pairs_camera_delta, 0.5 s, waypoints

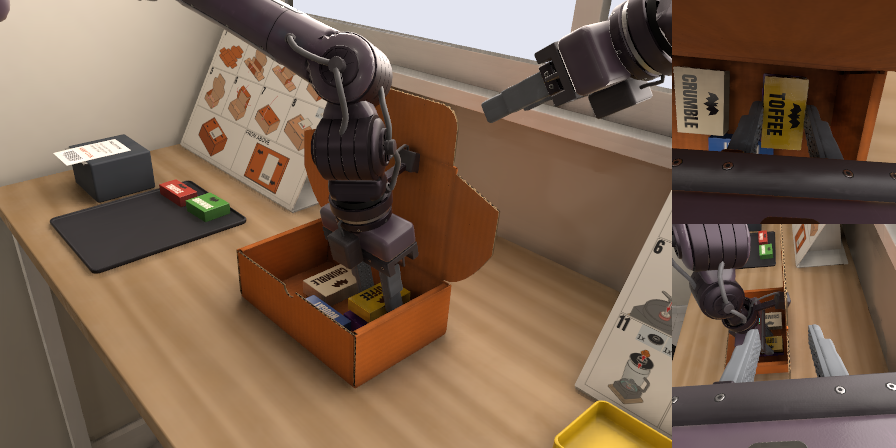R 170 -116 573, -52 21 83, 77 -31 56, 46. L 53 84 746, 18 78 59, 65 36 -67, 39. Base. Camera 471, 0 -88 -47

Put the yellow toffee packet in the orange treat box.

R: position x=-1 y=+0 z=+0 rotation rx=-0.1 ry=+0.0 rz=-0.1 | L: position x=-1 y=+8 z=+7 rotation rx=-0.1 ry=+0.3 rz=-0.2 grip=-10 | base forward=+0 left=+0 turn_left=+0.0
